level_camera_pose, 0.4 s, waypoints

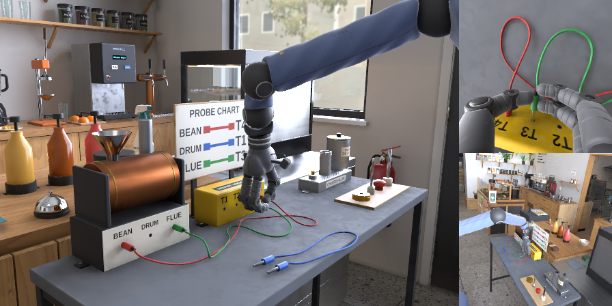R 94 359 1099, 8 98 17, -60 18 -78, 4, tips 0 -14 158, 15 11 160, -15 14 161. Base. Camera 397, 0 19 98, 100 -1 0
R523590525508598517440518422004t500500500i500500500m500500500 B500500500

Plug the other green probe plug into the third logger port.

R523590525508598517440518422000t500515490i500486492m500485491
